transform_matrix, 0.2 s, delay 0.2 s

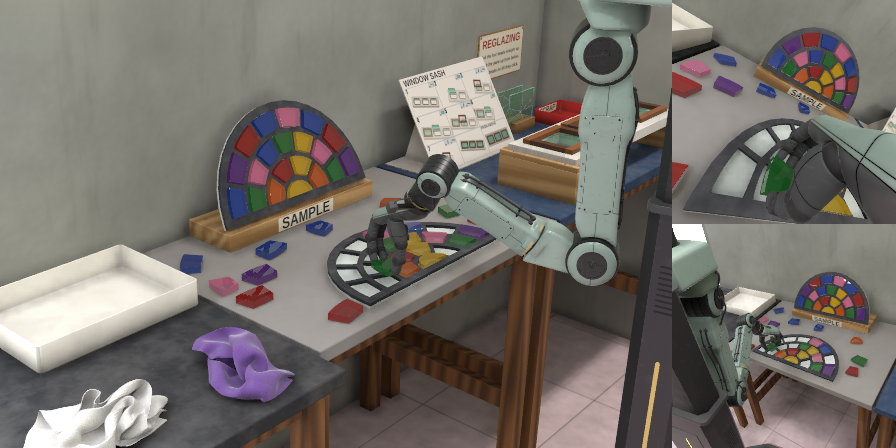R 483 50 59, 3 6 -100, 88 -48 0, 48, tips 19 22 148, 31 90 150, 8 87 150, -13 51 68. Base. Camera -392 1706 927, 48 -79 -39, -85 -52 1
matrix: 0.481 0.876 0.029 0.483 0.875 -0.482 0.055 0.050 0.062 -0.002 -0.998 0.059; gripper: 0.048; thumb: 0.019 0.022 0.148; index: 0.031 0.090 0.150; middle: 0.008 0.087 0.150; ring: -0.013 0.051 0.068
base: 0.000 0.000 0.000

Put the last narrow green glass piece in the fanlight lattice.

matrix: 0.476 0.879 0.025 0.482 0.877 -0.476 0.064 0.053 0.068 -0.009 -0.998 0.052; gripper: 0.033; thumb: 0.021 0.035 0.146; index: 0.031 0.081 0.149; middle: 0.008 0.082 0.148
